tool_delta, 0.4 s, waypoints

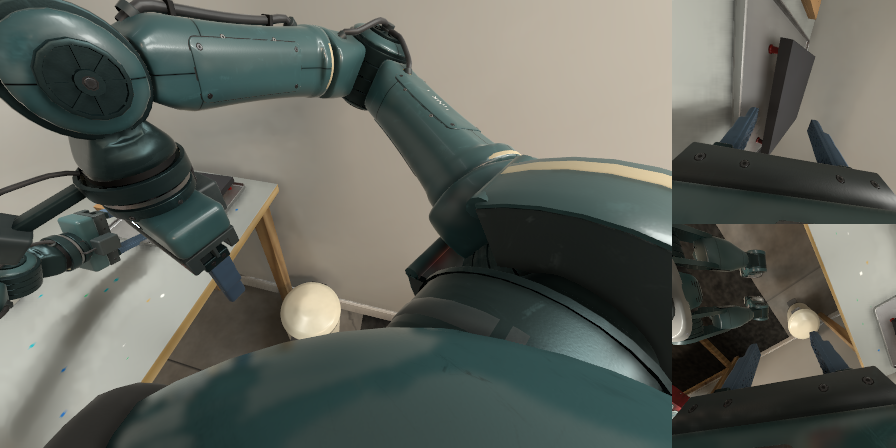R -150 245 149, -1 100 -1, -84 0 54, 70. L -465 400 379, 20 38 90, 9 -93 37, 70. Base. Head -42 47. Camera 467, 0 73 68, 100 0 0

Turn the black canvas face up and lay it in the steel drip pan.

R500500500499500500500 L501545442499499501500 B500500500
